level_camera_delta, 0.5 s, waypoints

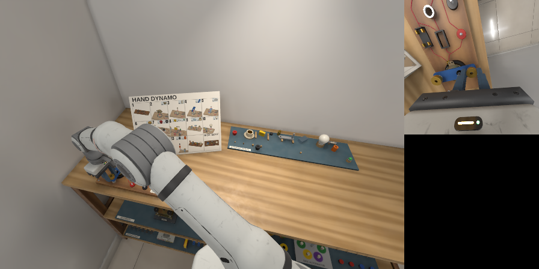R -385 666 421, 0 100 0, -38 0 -92, 24. Base. Camera 730, 0 71 71, 100 0 0

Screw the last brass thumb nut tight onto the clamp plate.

R500501500500500500515
